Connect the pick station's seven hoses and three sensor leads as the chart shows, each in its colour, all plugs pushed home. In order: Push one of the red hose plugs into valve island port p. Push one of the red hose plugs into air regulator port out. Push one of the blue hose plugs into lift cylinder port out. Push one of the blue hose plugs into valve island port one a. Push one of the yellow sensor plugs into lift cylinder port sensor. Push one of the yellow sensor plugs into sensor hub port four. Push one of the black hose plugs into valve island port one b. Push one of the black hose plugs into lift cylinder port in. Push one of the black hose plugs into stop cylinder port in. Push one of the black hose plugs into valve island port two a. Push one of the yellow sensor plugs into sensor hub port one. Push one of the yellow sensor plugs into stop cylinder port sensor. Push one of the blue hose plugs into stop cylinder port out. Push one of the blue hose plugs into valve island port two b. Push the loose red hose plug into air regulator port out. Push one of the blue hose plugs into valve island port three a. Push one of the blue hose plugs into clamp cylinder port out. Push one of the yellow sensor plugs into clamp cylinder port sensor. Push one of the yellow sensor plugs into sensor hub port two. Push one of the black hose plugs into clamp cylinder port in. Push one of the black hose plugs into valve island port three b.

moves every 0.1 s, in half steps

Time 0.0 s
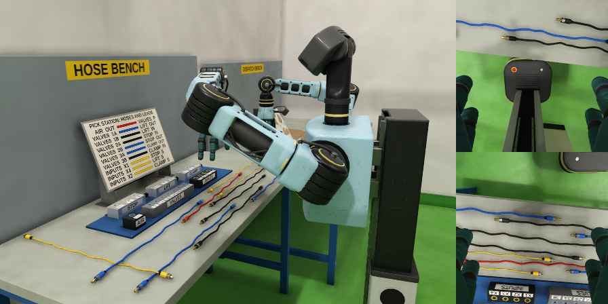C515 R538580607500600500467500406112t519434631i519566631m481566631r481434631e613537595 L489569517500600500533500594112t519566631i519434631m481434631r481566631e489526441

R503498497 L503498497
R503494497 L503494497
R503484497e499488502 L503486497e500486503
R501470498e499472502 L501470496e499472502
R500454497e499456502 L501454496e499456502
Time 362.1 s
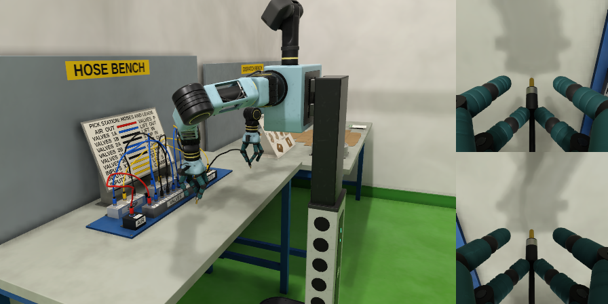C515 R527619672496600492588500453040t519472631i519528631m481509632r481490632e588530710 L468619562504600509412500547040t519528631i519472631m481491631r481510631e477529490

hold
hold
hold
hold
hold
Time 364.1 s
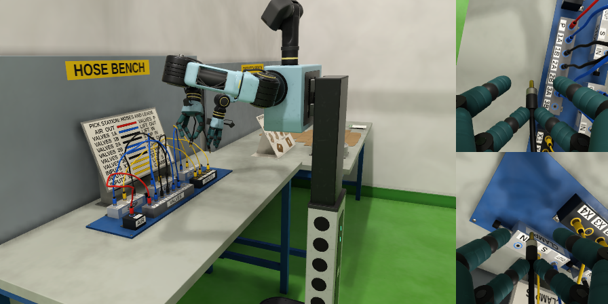C515 R476604690475597494518499402040t519472631i519528631m481509632r481490632e564526709 L462571598491592463403501524040t519528631i519472631m481491631r481510631e462509540

R384558518502526507500 L491458565476488507500e532454612
R406564511502518507500 L492470553481492505500e535462596
R435558503 L496482536486494504500e530476571
R460548498502504504500 L499490523492496504500e523484547
R481528498 L500496510
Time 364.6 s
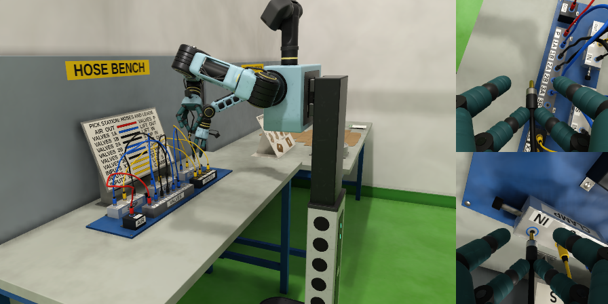C515 R459616692472596497508499400040t519472631i519528631m481509632r481490632e545533701 L461566608491587451402501518040t519528631i519472631m481491631r481510631e468501559

hold
hold
hold
hold
hold
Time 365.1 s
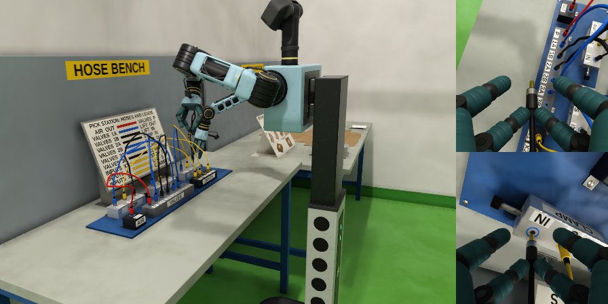C515 R458617692471596497508500400040t519472631i519528631m481509632r481490632e544534700 L460566608491587451402500519040t519528631i519472631m481491631r481510631e469501560

hold
R501498496
L503498497
hold
R503498497
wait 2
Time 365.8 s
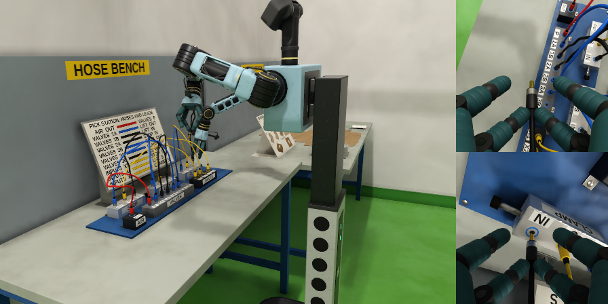C515 R458617692471596497508500400040t519472631i519528631m481509632r481490632e544534700 L461566608491587451402500519040t519528631i519472631m481491631r481510631e469501560

R503502497
R503508497
R500510497
R497508497
R495504496
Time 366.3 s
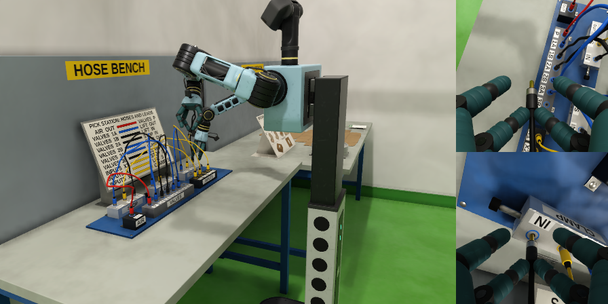C515 R458619692471596497508500400040t519472631i519528631m481509632r481490632e544535700 L461566608491587451402500519040t519528631i519472631m481491631r481510631e469501560

R495504496
R495504496
R497504497
R500504497
R503504497
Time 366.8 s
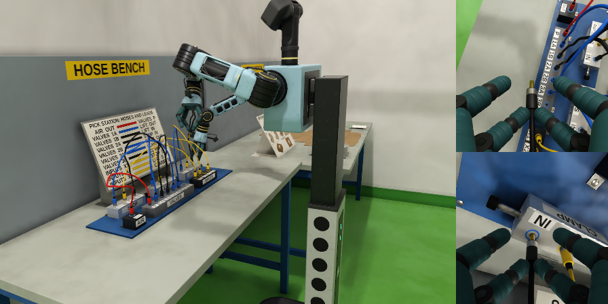C515 R457620692471596497508500400040t519472631i519528631m481509632r481490632e543536699 L461566608491587451402500519040t519528631i519472631m481491631r481510631e469501560

hold
hold
hold
hold
hold
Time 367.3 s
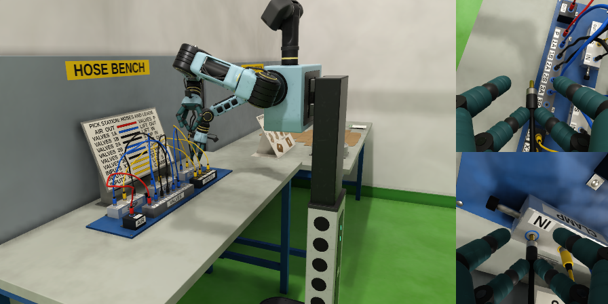C515 R457620692471596497508500400040t519472631i519528631m481509631r481490632e543536699 L461566608491587451402500519040t519528631i519472631m481491631r481510631e469501560

hold
hold
R505502497
R507506498
R510508498
R510510498
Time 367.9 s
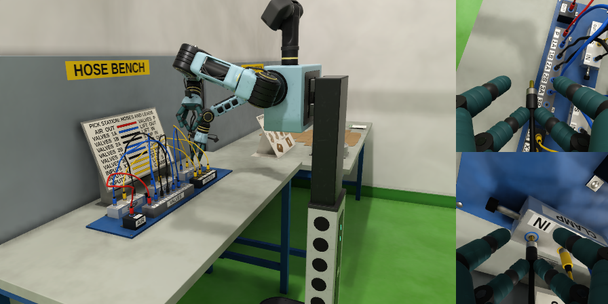C515 R457621692471596497508500400040t519472631i519528631m481509631r481490632e543536699 L461566608491587451402500519040t519528631i519472631m481491631r481510631e469501560

R507514498
R504518498501500498500
R501520498m500496498r500506498
R503520497m500494496r500509496
R504522498m500492495r500512494
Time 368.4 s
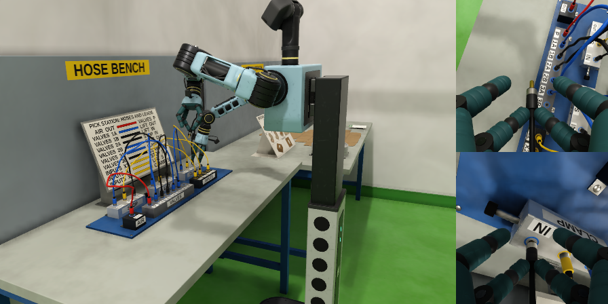C515 R458622692470595498508500400040t519472631i519528631m481510631r481490631e543537699 L461565608491587451402500519040t519528631i519472631m481491631r481510631e469501560

R504526498m500489494r500515493
R503528500m500485494r500515494
R503530497m500487496r500514495
R501524498
R503522497m500496500r500503500
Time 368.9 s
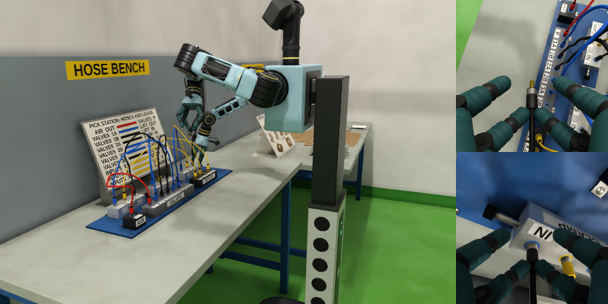C515 R458624692469595498508500400040t519472631i519528631m481510630r481491630e543538699 L461565608491587451402500519040t519528631i519472631m481491631r481510631e469501561

R503514497m500493500r500505500
R503506497m500492501r500508500
R501498498
R501496498m500491500r500510499
R501498498m500488496r500513496
